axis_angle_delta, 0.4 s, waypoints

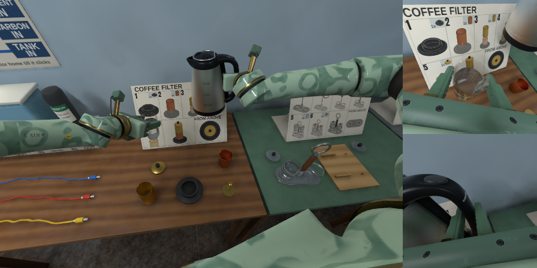R 567 -349 1148, 86 -35 -38, -36 -93 3, 19. L 580 -26 1042, 56 -60 -57, -73 -68 -1, 57. Base. Camera 112 -30 1464, 61 -25 -75, -38 -92 0

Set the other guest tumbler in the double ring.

right position: -1.7 -1.5 -0.5; rotation: 0.01 -0.14 -0.99 4.3; gripper: 0.0
left position: -0.1 0.0 0.1; rotation: -0.14 -0.72 0.67 0.2; gripper: 5.3
base: 0.0 0.0 0.0
